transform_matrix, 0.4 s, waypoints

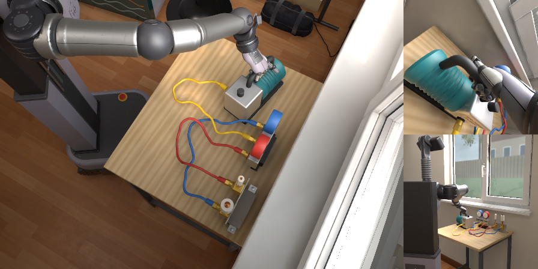R 637 -145 121, -9 -4 -100, 59 -81 -2, 0, tips 55 83 63, 18 32 56, 4 34 55, -10 34 60. Base. Camera 442 -689 1101, 1 35 -94, 100 -8 -2
matrix: 0.801 0.591 -0.090 0.637 0.591 -0.806 -0.038 -0.145 -0.095 -0.023 -0.995 0.121; gripper: 0.000; thumb: 0.055 0.083 0.063; index: 0.018 0.032 0.056; middle: 0.004 0.034 0.055; ring: -0.010 0.034 0.060
base: 0.000 0.000 0.000

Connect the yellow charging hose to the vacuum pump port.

matrix: 0.814 0.569 -0.115 0.627 0.563 -0.822 -0.079 -0.153 -0.140 -0.001 -0.990 0.133; thumb: 0.055 0.080 0.067; index: 0.019 0.032 0.050; middle: 0.004 0.035 0.048; ring: -0.010 0.034 0.053
